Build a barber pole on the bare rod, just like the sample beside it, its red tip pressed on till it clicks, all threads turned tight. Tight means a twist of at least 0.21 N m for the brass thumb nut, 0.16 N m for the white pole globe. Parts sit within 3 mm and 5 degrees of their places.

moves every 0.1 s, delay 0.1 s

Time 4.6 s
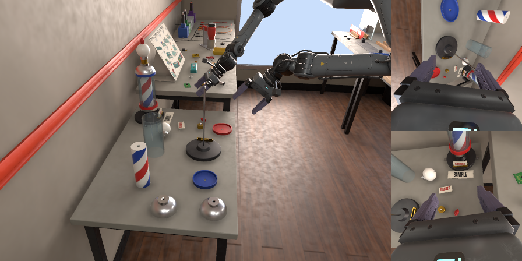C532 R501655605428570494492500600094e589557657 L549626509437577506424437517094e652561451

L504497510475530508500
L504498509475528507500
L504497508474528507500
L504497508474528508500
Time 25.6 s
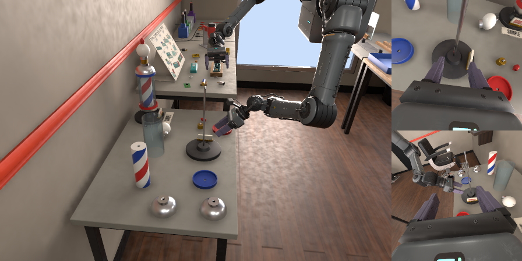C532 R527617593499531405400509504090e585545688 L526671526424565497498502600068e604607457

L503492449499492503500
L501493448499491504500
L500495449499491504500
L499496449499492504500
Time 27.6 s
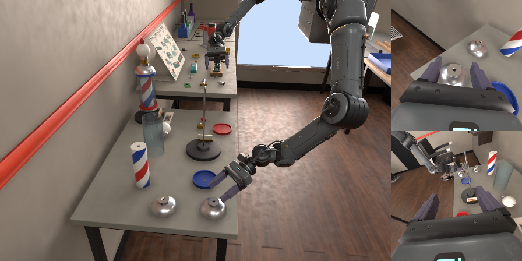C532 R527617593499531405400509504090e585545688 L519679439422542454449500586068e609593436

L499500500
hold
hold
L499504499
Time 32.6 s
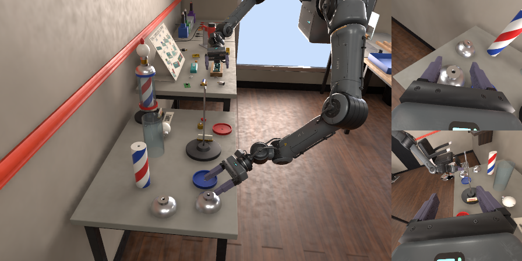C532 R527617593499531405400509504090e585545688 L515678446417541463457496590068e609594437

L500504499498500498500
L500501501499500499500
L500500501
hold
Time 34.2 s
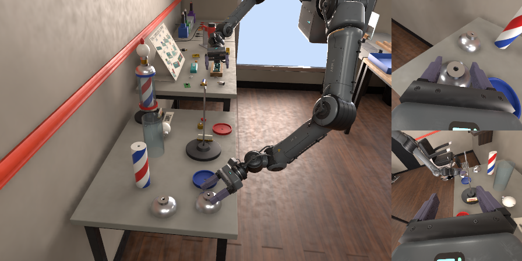C532 R527617593499531405400509504090e585545688 L512687445418542462458500591068e606599443

L500500500500500500460
L500500500
hold
L500500500500500500460
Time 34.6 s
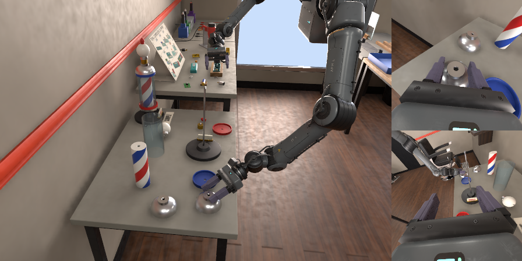C532 R527617593499531405400509504090e585545688 L512687445418542462458500591041e606599443

L500500500500500500460
hold
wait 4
L500496500
L500491500501500501500
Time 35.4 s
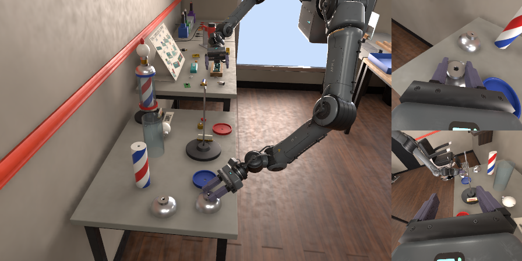C532 R527617593499531405400509504090e585545688 L512687445418542462458500591041e606598443

L499480500505499504500
L499469502510499507500
L498460504517498512500
L498455506523497516500
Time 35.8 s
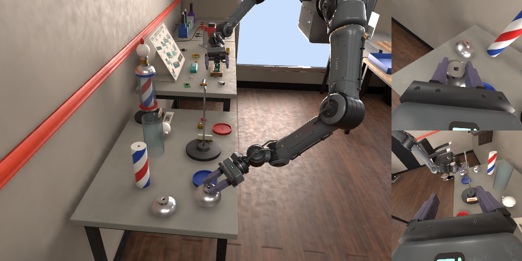C532 R527617593499531405400509504090e585545688 L511674446414539467457481589041e610592435

L498455510526498517500
L498455512527499517500e506482483
L498453515529500517500e504482485
L497453519530501516500e504484487
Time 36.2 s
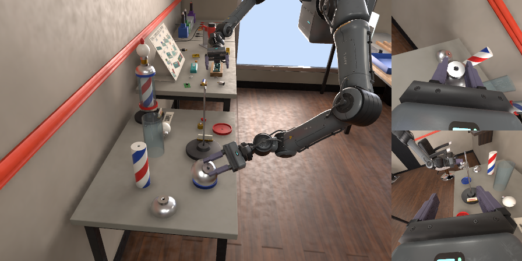C532 R527617593499531405400509504090e585545688 L511653451406527479466437570041e613583427

L498455522530501515500e504487490
L498457524530502513500
L498458527530504512500
L497458529530505512500
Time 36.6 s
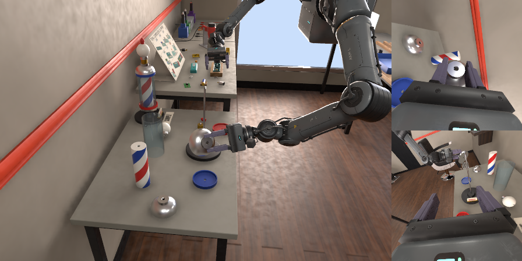C532 R527617593499531405400509504090e585545688 L510634462401514492484407533041e614578423

L498461531529505510500
L498463533529506509500
L498466534530508508500
L499468536531509507500
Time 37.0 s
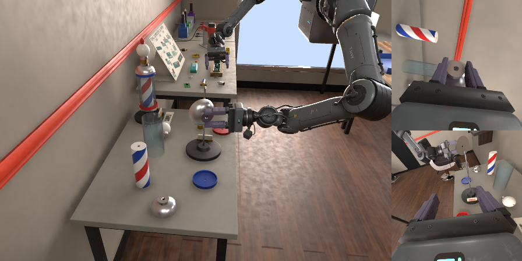C532 R527617593499531405400509504090e585545688 L509617476400500505499401489041e615577423

L499470538530509506500
L498472540530510505500
L498474543530512505500
L499477544530513504500e493516513
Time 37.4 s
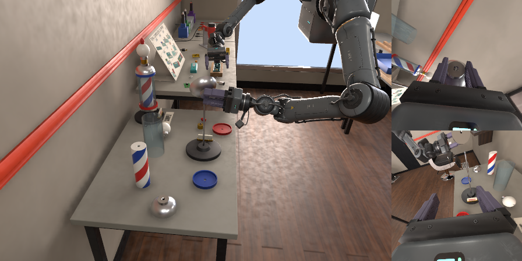C532 R527617593499531405400509504090e585545688 L508605494402487517502417445041e614583427

L500482544530514502500
L499487543529515501500
L499494544528516500500
L499500544528517500500
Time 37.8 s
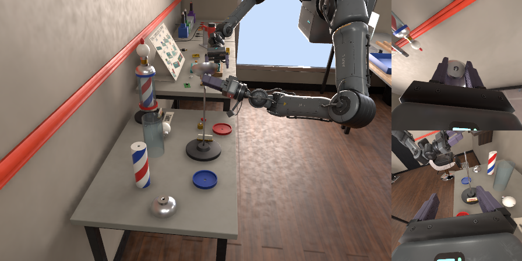C532 R527617593499531405400509504090e585545688 L508599514408474530487449415041e611592435

L500511540527517499500
L501520534525517498500
L501524524521516497500
L501525515518515497500
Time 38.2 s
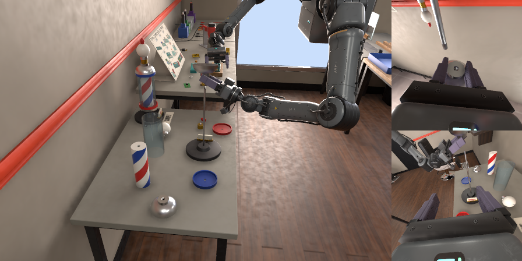C532 R527617593499531405400509504090e585545688 L508606529417462540463484408041e610602447

L500520507514511498500
L500514503509507498500
L500507501504504499500
L500503500502502499500
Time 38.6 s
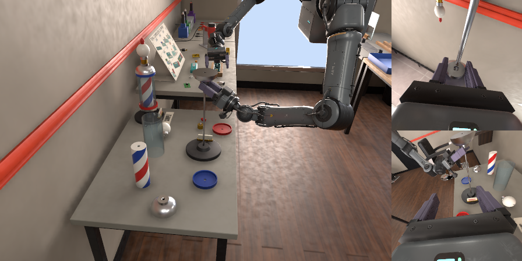C532 R527617593499531405400509504090e585545688 L508613531421458544451499413041e610604452

hold
L500500500500500500500
hold
hold
L500504500500500501500
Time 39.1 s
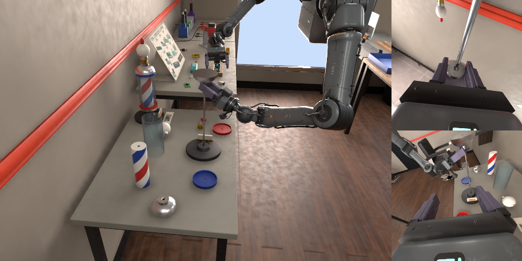C532 R527617593499531405400509504090e585545688 L508613531421458544451500413041e610605452

L500507501501500502500
L499506501
L499505500
L500505500
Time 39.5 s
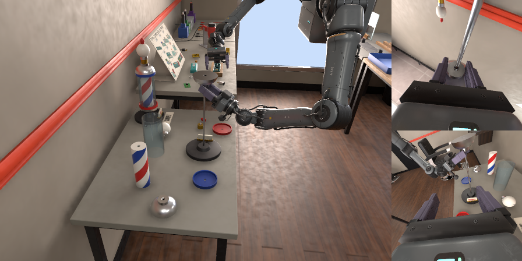C532 R527617593499531405400509504090e585545688 L508616531422456544451500413041e610606454

L500506500
L500506500
L500504500
hold
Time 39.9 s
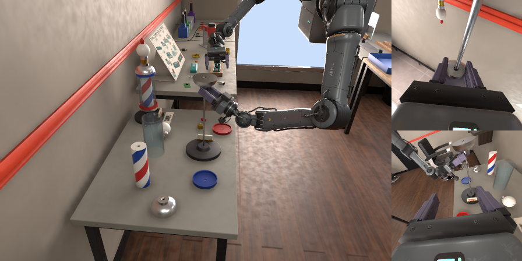C532 R527617593499531405400509504090e585545688 L508618531422456544451500413041e610607456

hold
hold
L500505500
L500511500
L500519500
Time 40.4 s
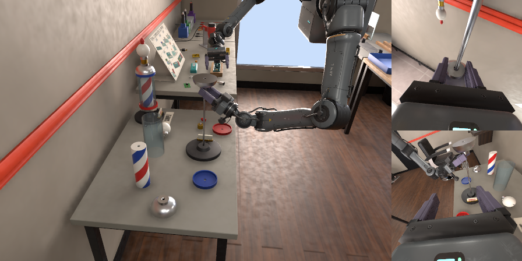C532 R527617593499531405400509504090e585545688 L508620531422456544451500413041e610607457

L500526500500500500521e497507515
L500530500499500498500
L500530500497500494500
L502531498494500490500
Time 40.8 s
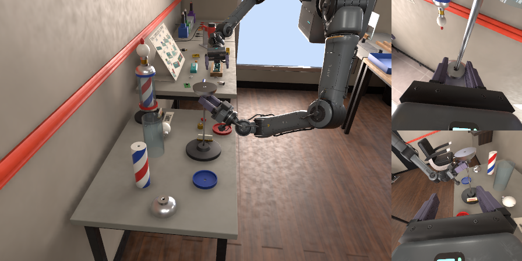C532 R527617593499531405400509504090e585545688 L508631531421458545451500413041e610610462

L503533498492500487500
L503534498492500486500
L504535498492500485500
L504534498491500484500
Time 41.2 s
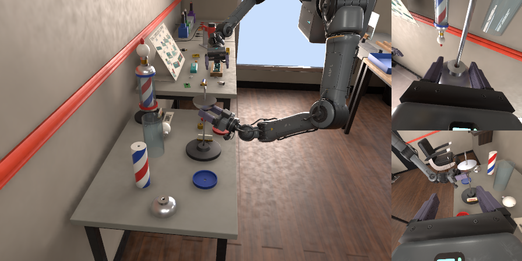C532 R527617593499531405400509504090e585545688 L509646531415480548451500413062e611608458

L504533497491500484500
L504530497491500485500
L504528498491500485500
L504526498492500485500e494493489
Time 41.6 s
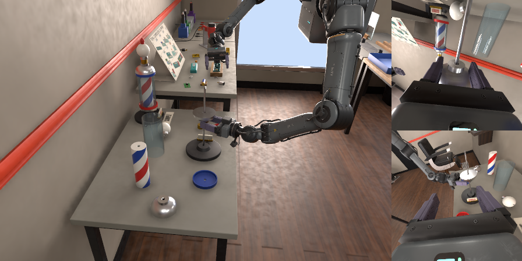C532 R527617593499531405400509504090e585545688 L511661529413507549451500413062e611605453

L504525497492500485500
L505524497491500485500
L505524497491500484500
L505524498491500484500
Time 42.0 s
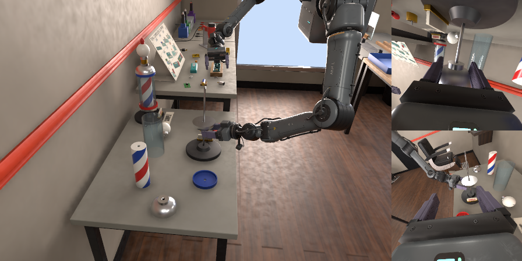C532 R527617593499531405400509504090e585545688 L513672528418534546451500413062e609603449

L504524497492500485500
L504522498493500488500
L503521498494500490500
L501519499497500494500
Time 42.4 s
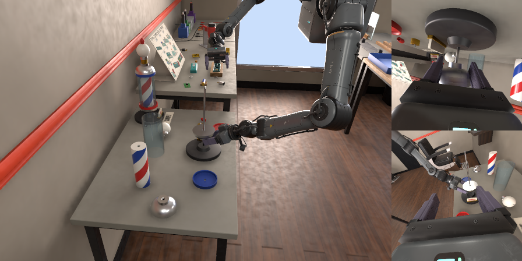C532 R527617593499531405400509504090e585545688 L515682527427555541451500413062e606603450

L500517499499500498500
L500514500
L500511500
L499507500
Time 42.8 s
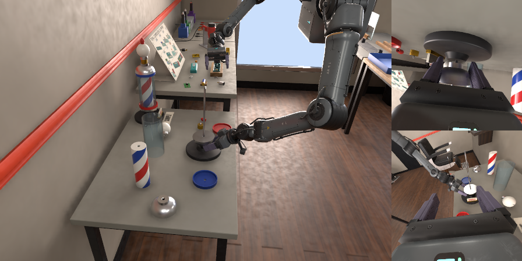C532 R527617593499531405400509504090e585545688 L516690527429558540451500413062e605605453

L499504500
L500502501
hold
hold
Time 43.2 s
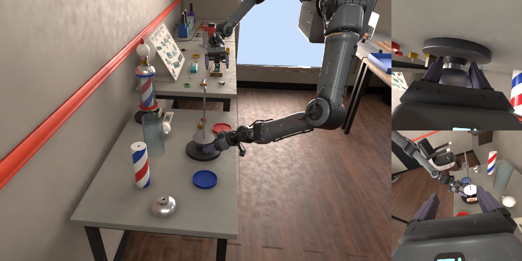C532 R527617593499531405400509504090e585545688 L515691527429558540451500413062e605605454

hold
L504499497
L510498494
L517496490
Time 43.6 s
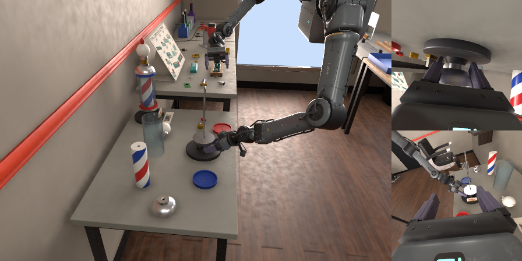C532 R527617593499531405400509504090e585545688 L517691526429558540451500413062e606604452

L524494487499501500468
L528491485495504502500e510486476
L531488485490509505500e508482474
L532484486483515508500
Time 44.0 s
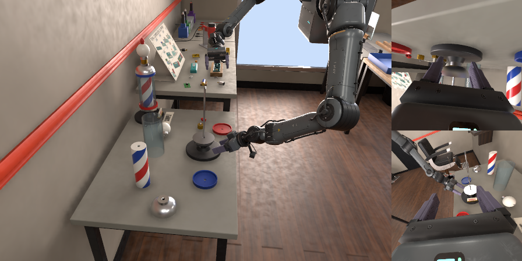C532 R527617593499531405400509504090e585545688 L529687520430559540445491417062e611599442

L533481489478520511500
L531477494475523512500
L529474499475525513500
L524473505475525513500
